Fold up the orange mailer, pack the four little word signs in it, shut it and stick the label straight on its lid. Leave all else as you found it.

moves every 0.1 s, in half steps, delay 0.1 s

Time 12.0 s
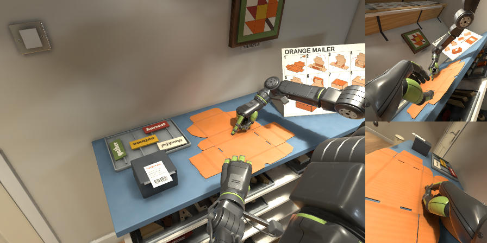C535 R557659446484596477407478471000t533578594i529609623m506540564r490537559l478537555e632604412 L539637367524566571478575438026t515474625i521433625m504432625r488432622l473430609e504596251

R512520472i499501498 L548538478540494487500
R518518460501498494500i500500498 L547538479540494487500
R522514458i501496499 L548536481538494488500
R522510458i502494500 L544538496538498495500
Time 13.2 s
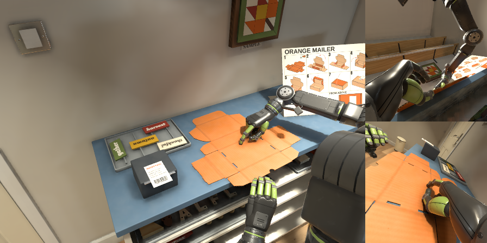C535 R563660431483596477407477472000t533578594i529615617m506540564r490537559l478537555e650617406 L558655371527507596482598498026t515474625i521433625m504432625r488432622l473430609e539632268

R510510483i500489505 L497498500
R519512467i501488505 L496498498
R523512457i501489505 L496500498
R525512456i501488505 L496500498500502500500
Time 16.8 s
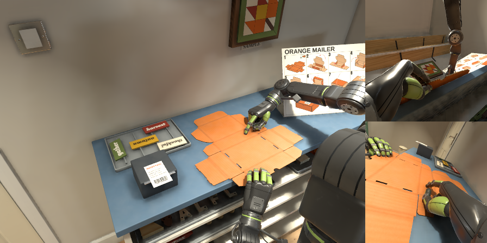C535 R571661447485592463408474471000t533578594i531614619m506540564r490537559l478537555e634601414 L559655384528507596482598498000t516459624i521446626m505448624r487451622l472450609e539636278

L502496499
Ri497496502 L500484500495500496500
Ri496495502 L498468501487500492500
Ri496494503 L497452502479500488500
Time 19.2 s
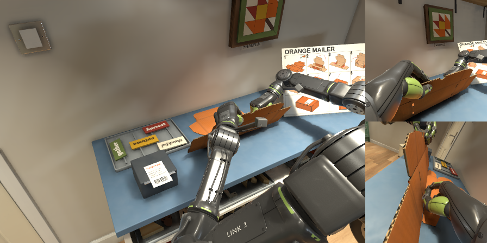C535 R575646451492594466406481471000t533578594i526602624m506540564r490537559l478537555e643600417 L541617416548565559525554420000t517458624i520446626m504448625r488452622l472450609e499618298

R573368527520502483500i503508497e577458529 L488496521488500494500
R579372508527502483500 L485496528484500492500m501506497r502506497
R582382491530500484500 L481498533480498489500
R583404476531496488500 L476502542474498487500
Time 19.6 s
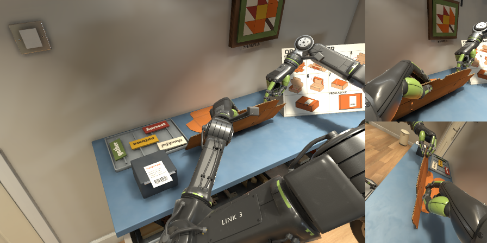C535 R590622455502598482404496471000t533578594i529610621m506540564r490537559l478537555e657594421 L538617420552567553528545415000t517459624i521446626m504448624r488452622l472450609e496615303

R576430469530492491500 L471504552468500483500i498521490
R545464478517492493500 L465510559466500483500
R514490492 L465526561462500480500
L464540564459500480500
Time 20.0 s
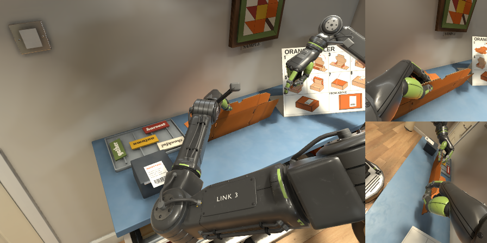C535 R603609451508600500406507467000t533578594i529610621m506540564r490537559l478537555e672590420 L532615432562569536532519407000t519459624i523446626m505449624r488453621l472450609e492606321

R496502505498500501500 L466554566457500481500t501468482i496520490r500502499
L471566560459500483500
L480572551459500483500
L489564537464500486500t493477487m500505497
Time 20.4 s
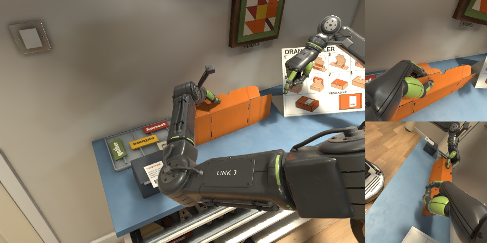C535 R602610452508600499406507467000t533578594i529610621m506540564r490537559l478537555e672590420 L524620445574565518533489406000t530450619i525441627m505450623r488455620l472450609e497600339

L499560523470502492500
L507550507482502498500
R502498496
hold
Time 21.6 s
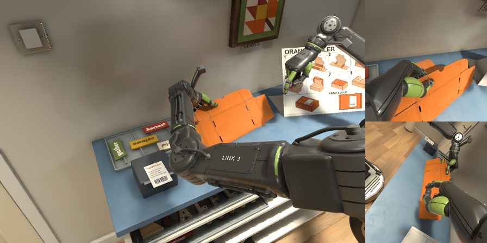C535 R602610452507600499406507467000t533578594i529610621m506540564r490537559l478537555e672590420 L524628448577564508531475408000t531449619i524441627m505452622r488455620l472450609e501599346

L520460459530498518500
L529452443537498521500
L536452436537500521500
L541456427539502521500
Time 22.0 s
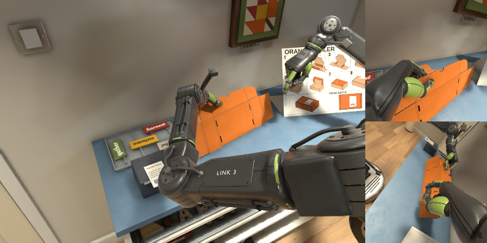C535 R602610452507600499406507467000t533578594i529610621m506540564r490537559l478537555e673590420 L529620439566570525534502406000t530449619i524441627m504452623r488455620l472450609e494603329

L547464421543502523500
L551476415546500524500
L549486414545500522500
L551498413545502522500
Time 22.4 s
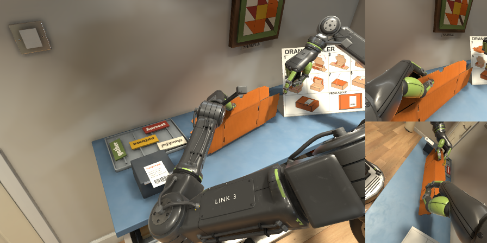C535 R602610452507600499406507467000t533578594i529610621m506540564r490537559l478537555e672590420 L537615424555570546531534411000t530449619i524441627m504452622r488455620l472450609e492608314

R499502496 L551508415545502522500
R496518481496502505500 L549520417546500524500
R495536465494502512500 L546530419546500524500t491478488i495525489m500501500
R494544460492502516500 L545544425544500525500
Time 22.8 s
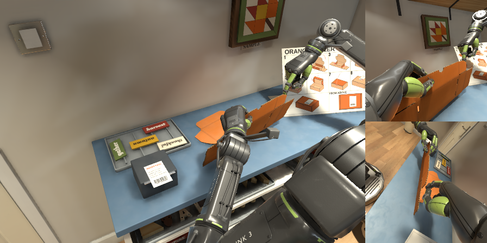C535 R601614448503600496405502468000t533578594i529610621m506540564r490537559l478537555e675594418 L548618405542558570519570431000t530449619i523441627m504452622r488455620l472450609e507623285

R493546459492504516500 L541554430544500525500
R490548461492504513500 L536566436546500524500
R486548463494502512500 L531574444546498524500
R478548469497500510500 L527582454543498523500
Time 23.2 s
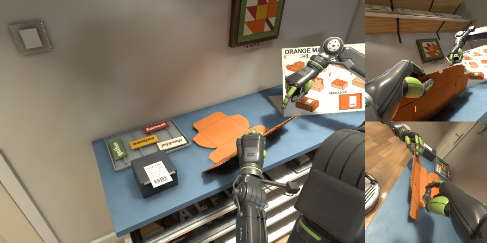C535 R599624440493599491405491471000t533578594i529610621m506540564r490537559l478537555e680603411 L555630391533538586504591459000t529449619i522441627m504451623r488455620l472450609e530628267

R471550476497500507500 L521586463539500521500
R468550479498500504500 L515584472535500519500t493479488m500504498
R468552479498500504500 L509580481532500517500
R468550479 L506568491528500515500
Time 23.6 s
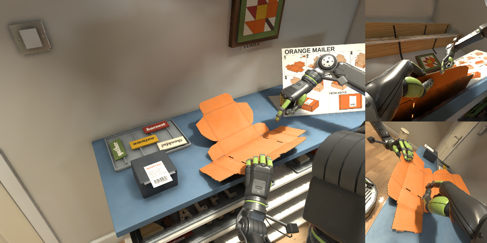C535 R592636435489599489405486471000t533578594i529610621m506540564r490537559l478537555e678609408 L559646385528518594488598485000t528449620i522441627m504449624r488455620l472450609e541633269

R468550479499500506500 L502556496522500511500
R468550479 L500540500516500508500
R471546479498500504500 L500528503511500505500t494478487m501506496
R482528485500500503500 L500514503507500503500
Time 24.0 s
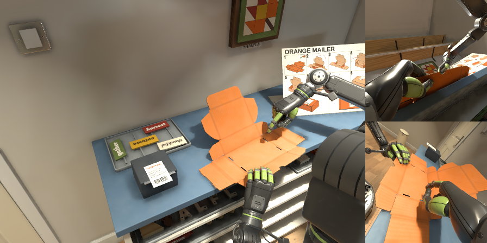C535 R585646430486598488406483471000t533578594i529610621m506540564r490537559l478537555e674614404 L560655384528506596481598499000t528449620i522441627m503448624r488454620l472450609e543636277

R494508495
L498502501
hold
R502502499 Lt497484491i498519493m501505497
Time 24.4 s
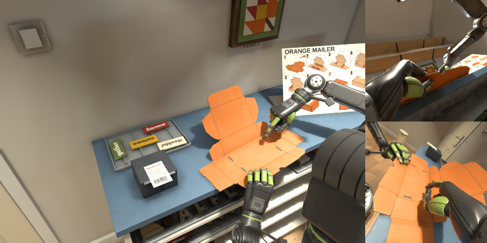C535 R585648429485598488406483471000t533578594i529610621m506540564r490537559l478537555e674615403 L560655384528505596480598501000t529449620i522441627m504448624r488454620l472450609e543637278

R510526503500492500500 Lt498494497i499507498m500502499r500501500
R515550507500486500500 L500502500t500501500i500499500m500499500r500499500l500499500
R511550505500490500500 L509500499499496498500t499503500i500497500m500497500r500496500l500496500
R504538499 L520498498499492498500t499504500i500495499m500495499r500496500l499495500
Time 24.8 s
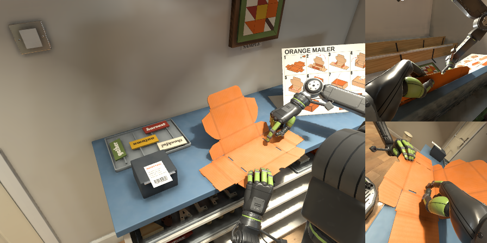C535 R587656430486598487408483465000t533578594i529610621m506540564r490537559l478537555e673617402 L560655384527506596480598500000t530452620i522439627m504445624r488451621l472449609e544637278

R500526497 L527498496499490498500t492512503i500495499m500493500r500488501l500487500
R499522498 L525498494500490500500t490516504i500499499m500494501r500490500l502493500
L515498497500494500500t488514503i499502499r500491500l501493500
R500516497i499498501 Lt493506501l500497500
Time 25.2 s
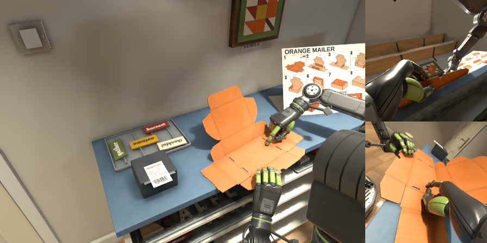C535 R587659430484598487408480465000t533578594i530613619m506540564r490537559l478537555e673618402 L565655383520506598480598498015t519467624i521436626m504438625r488440621l473439609e550636276

Ri499498502 Li500502500
Li500501500
Ri499495503
Ri499493503
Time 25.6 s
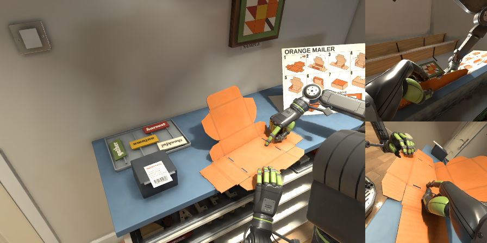C535 R587659430484598486409480465000t533578594i530616619m506540564r490537559l478537555e673618401 L565655383520506598481598498015t516468624i521438626m504438625r488438621l472436609e550636275

Ri498492503 Lt499500501
Ri498492504 L497500500
Ri498490504
hold
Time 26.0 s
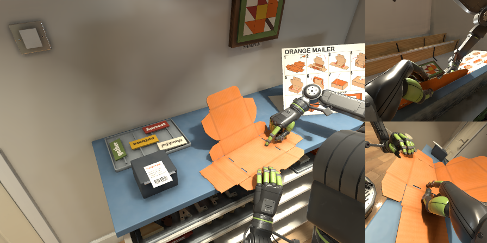C535 R587659430483598486409479465000t533578594i529615620m506540564r490537559l478537555e673618401 L565655383521506598481598498015t515469625i521438626m504438625r488438621l472436609e550636275

Ri498490504
Ri498489504
Ri498488504 Lt500494500i500506500m500504501r500504500l500506500
hold
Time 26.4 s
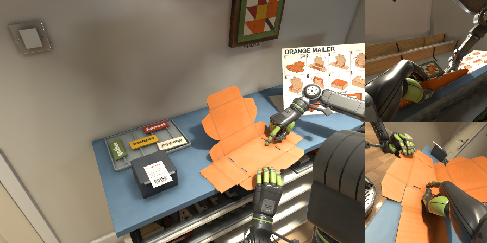C535 R587659430483598486409479465000t533578594i529614620m506540564r490537559l478537555e673618401 L565655383521506598481598498013t515467625i521439626m504439625r488439621l472438609e550636275

Ri498486504 Lt500493500i500506500m500505500r500504500l500506500
Ri498486505 Lt500494500m500506500r500504500l500506500
Ri498485505 Lt500494499i500501499m500506499r500504500
Lt500498499m500506499r500504500
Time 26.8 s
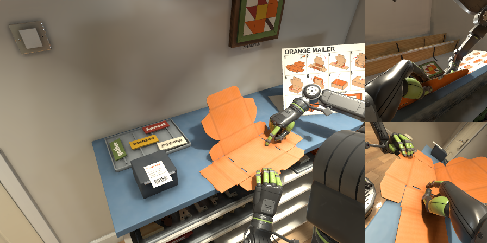C535 R586659430483598486409479465000t533578594i529612620m506540564r490537559l478537555e672618401 L565655383521506598481598498001t515461625i521443626m504446626r488445621l472446610e550636275

Ri498485505 Lt501486495i499510497m501502499r500507500l501503500
Lt503473488i499517494m501504497
Ri497484505 L500500500t504465481i499522491m501507495
Lt504466482
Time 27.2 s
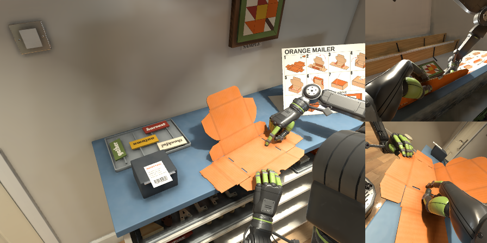C535 R586659430483598486409479465000t533578594i529612621m506540564r490537559l478537555e672618401 L565656383521506598481598498000t516458624i520444626m504448625r488451622l473449610e550636276

Ri497484504 Li499522490m500508496l500501500
Ri497483504 Lr501504498
hold
hold
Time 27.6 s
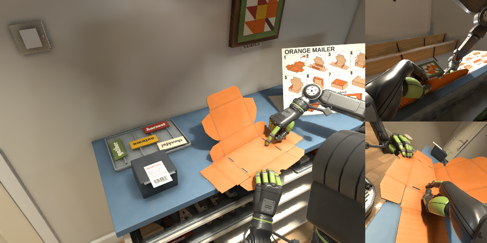C535 R586659430483598486409479465000t533578594i529610621m506540564r490537559l478537555e672618401 L565655383520506598481598498000t517458624i522444626m504448624r488452621l473449610e550636276

Ri497483505 L500496500494500495500
L500490500482500488500
L498484501471500484500
L497478502464500477500t501467482m501507496
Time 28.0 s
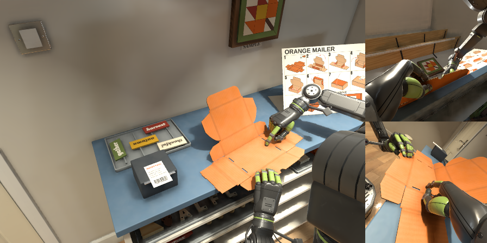C535 R586659430483597486409479465000t533578594i529610621m506540564r490537559l478537555e672618401 L565654383521516596488598486000t517458624i522445626m504448624r488452621l473450610e550635271

L496476505458500471500
L495472506453500467500
L492472510451500466500
L491474511453500467500
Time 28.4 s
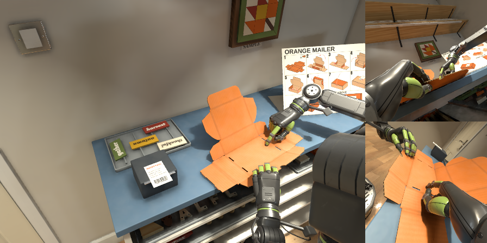C535 R586659430483597486409479465000t533578594i528610621m506540564r490537559l478537555e672618401 L564651384528542586510588454000t516459624i522446626m504448624r488451621l473450610e546630262

L490476514453500467500i498519491m501506497
Ri498482505 L488478518453500467500
L485480520454502469500
R503518500503502490500 L480482524455506471500
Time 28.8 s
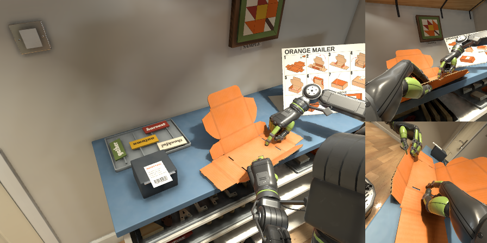C535 R586659430483597486409479465000t533578594i528610621m506540564r490537559l478537555e672618401 L562647387540561568527563427000t515459624i518447625m505448624r488450622l473450610e535628263

R503518500503504490500 L476486524456506472500
R503518500504506492500 L475488527456506472500e401486565
R504518502504506492500i498483505 L475490530457506474500e404480572
R503518500503506490500 L473492531456506475500e412474577
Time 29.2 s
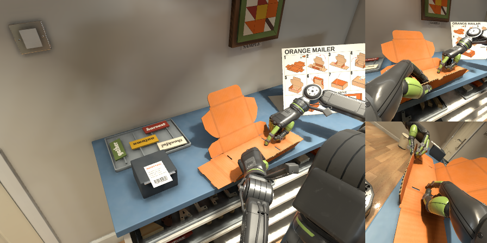C535 R586658430482597487408478468000t533578594i529609622m506540564r490537559l478537555e673618401 L558645391556570544533530411000t515459624i517446625m505448624r488451621l473450610e515626276

R503518500503506490500 L474496533454506473500e423470581
R503520500503506490500 L473498534452506473500e434470583
R503520500503506490500i497485504 L474502536450506474500
R504520499503506490500 L474504536451506476500
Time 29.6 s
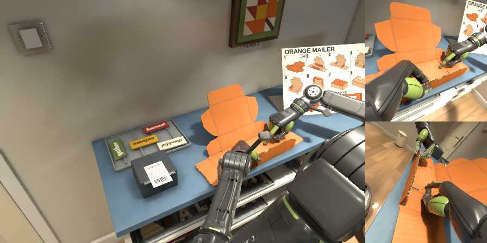C535 R585658430482597487406479472000t533578594i530608622m506540564r490537559l478537555e674619400 L554646396571568517531490406000t515459624i517446625m505448624r488450622l473450610e502620293

R504520499503506490500 L475504534450506474500t503466482i502519491r500506497
R502518499503506490500i497486504 L478506535450504474500
R502518499503506490500 L481508533453504475500
Ri497486503 L487510526455502478500i500517492r502507496
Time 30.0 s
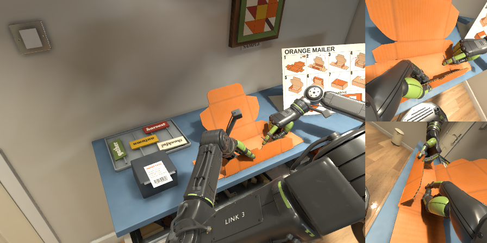C535 R584658430481597488405479476000t533578594i529608622m506540564r490537559l478537555e674619399 L550647400583555491522452415000t515459625i520447625m505447624r487450622l473450610e499617310

L492506520467500484500
Ri497488503 L496502512
L497500507496498498500i503519491
Ri496488503
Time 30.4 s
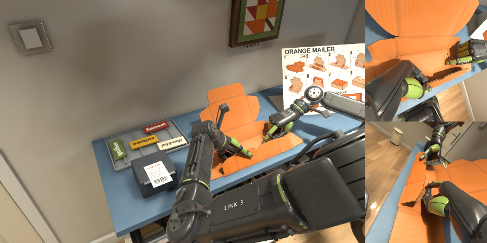C535 R584658430481597488405479476000t533578594i529608622m506540564r490537559l478537555e674619399 L549648402587547483518438423000t514459624i518447625m505447625r487449622l473450610e500617316

hold
Ri497489503 L502496503510500503500i500516493r501507496
L503492498525498512500
L508486490543498519500
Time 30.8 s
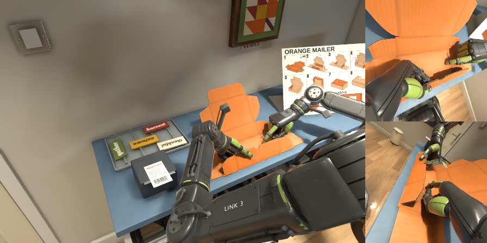C535 R584658430481597488405479476000t533578594i528608622m506540564r490537559l478537555e674619399 L549647401585552487521446419000t515460625i525447625m505447624r487449621l473450610e499617313

L511484485554498525500i495513494m499506497
L513484481562498529500
L516488477565500530500
L514492475562500529500t505466482i499517492
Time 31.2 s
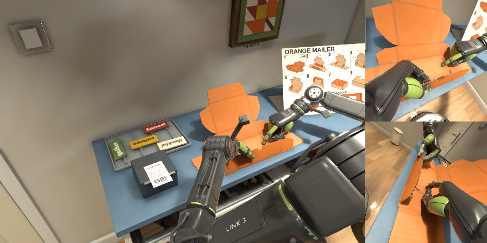C535 R584658430481597488405479477000t533578594i528609621m506540564r490537559l478537555e674619399 L551645398572568514528490404000t513459624i520446626m503447625r487449621l473450610e500618296

R504518499i498489504 L514496475558500527500
L512502479553500524500
Ri498490504 L512506482547498521500i496515494m501505498
L510510486536498516500
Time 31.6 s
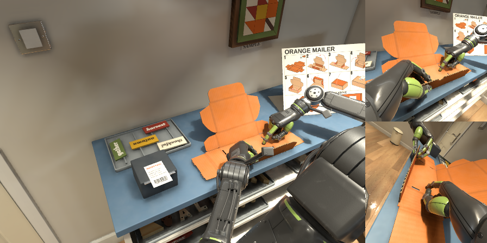C535 R585658430481597488405479477000t533578594i529609622m506540564r490537559l478537555e675619399 L553646394559570541526532409000t515459625i524446626m504448624r487450621l473450610e507621281

L509514489526500513500
R503506498 L504512495519500509500i497517492m501506497
R503486498 L502510499
R506454501505498489500i498489503 L501508502501500502500
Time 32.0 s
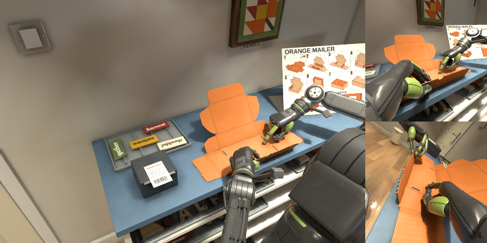C535 R585657430483598488405481477000t533578594i527605624m506540564r490537559l478537555e675619400 L554647392554567551523547415000t517459625i527446626m505447624r487450621l473450610e510622276

R512418506508494487500i500496501
R521402505510490486500i501503499
R532410497510488486500i502507498
R551432482510486483500i502507497e532456524
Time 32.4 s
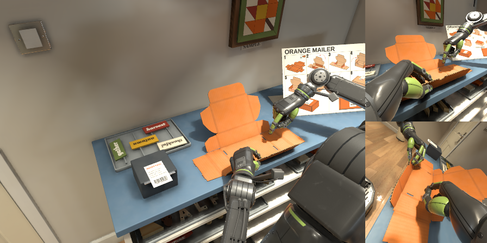C535 R590639431492600494405491470000t533578594i527603624m506540564r490537559l478537555e677611406 L554648393554567551523547415000t517459625i527447626m505448624r487450621l473450610e511622276

R572458464512486479500i501507497
R587474453513484476500
R591480448513484476500
R570486460509488481500 Li492517492r502507496
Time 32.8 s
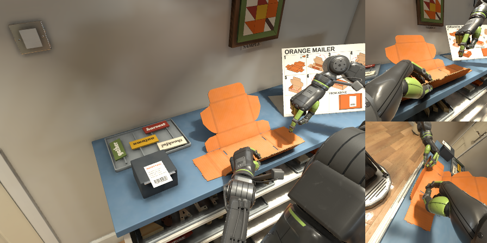C535 R607632422508600505409509459000t533578594i528610621m506540564r490537559l478537555e690603406 L554648393554567551523547415000t517459625i527447625m505448624r487450621l473450610e510622276

R535494480503494490500
hold
Lt502465481i491518491r501506497
hold
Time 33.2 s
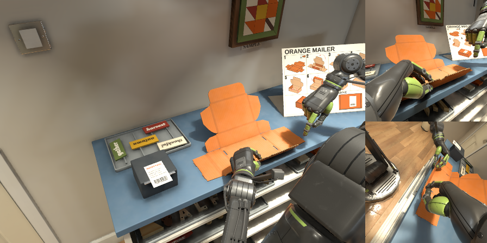C535 R612631420512599506411514457000t533578594i528610621m506540564r490537559l478537555e693601405 L554648393554567551523547415000t517459625i527447626m505447624r489450621l473450610e511622276

R495510493
R490530482500502500500
R487548482
R493556493500502500500
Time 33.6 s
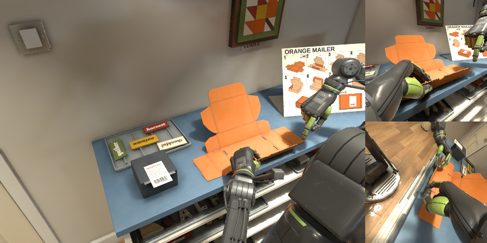C535 R610637417512599506410514458000t533578594i528610621m506540564r490537559l478537555e692604404 L554647393554567551523547415000t517458624i524446626m505447625r489449621l473450610e510622276

R497560502
R498560504
R496540512
R496504525
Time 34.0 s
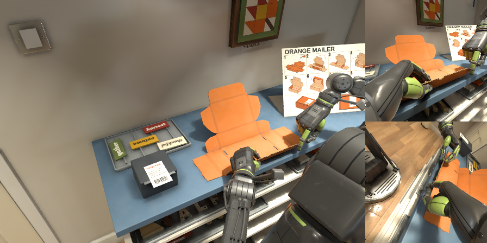C535 R610649419513599506410514458000t533578594i528610621m506540564r490537559l478537555e692607401 L554647393554567551522547415000t517458624i524446626m505447625r489449621l473450610e510622276

R491480533
R486474532
R477476526 Lt502467482i496521490
R472478520
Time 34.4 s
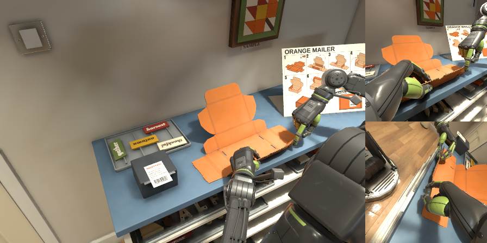C535 R607645425513599506410514458000t533578594i529609621m506540564r490537559l478537555e687606405 L554647393554567551523547415000t517458624i522445626m505447624r489451620l473450610e510622276

R469480515
R464482508i500501500 Li500521490r500503498
R461486500
R461490493
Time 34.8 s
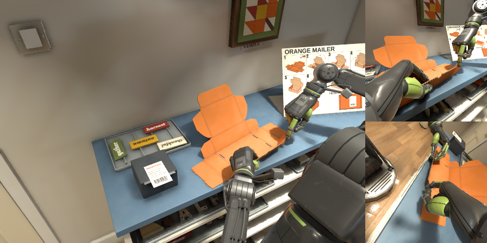C535 R599642427513599506410514458000t533578594i529608622m506540564r490537559l478537555e680607409 L554647393554567551523547415000t517458624i520444626m505447624r489452619l473450610e511622276

R462494488
R464498484
R468504476i500504498
R472508471 Lr500501500
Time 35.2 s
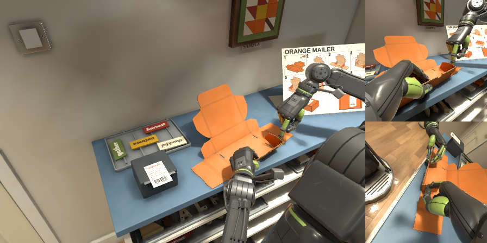C535 R592641424513599506410514458000t533578594i528606623m506540564r490537559l478537555e674608410 L554647393554567551523547415000t517458624i520444626m505447624r489452619l473450610e511622276

R477512467i500506498
R485516464i501506498
R497508485
R511490519i502502499
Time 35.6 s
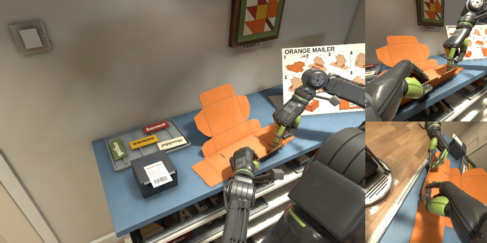C535 R588644418513599506410514458000t533578594i528612621m506540564r490537559l478537555e672611408 L554647393554567551523547415000t517458624i520445626m505447624r488451620l473450610e511622276

R530478543 Lt501467482r500503498
R548476544
R558478537i500498501
R561478531i500497501
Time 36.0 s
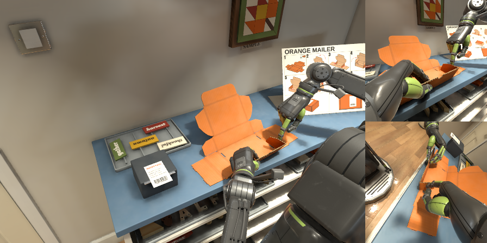C535 R597639427513599506410514458000t533578594i529613620m506540564r490537559l478537555e678606410 L554647393554567551523547415000t517458624i520445626m505447624r488451619l473450610e510622276

R548482523
R524492510
Lt500467482
hold
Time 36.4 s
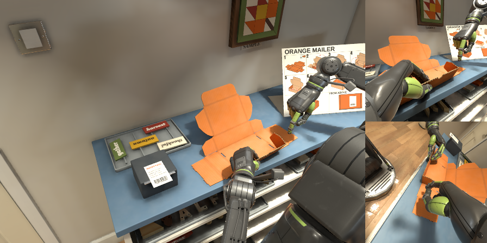C535 R604637430512599506410514458000t533578594i529610621m506540564r490537559l478537555e683604409 L554647393554567551523547415000t516458624i520445626m505447624r488451619l473450610e510622276

hold
R498506538500524500500
R497512576500546500500
R496516591500556500500
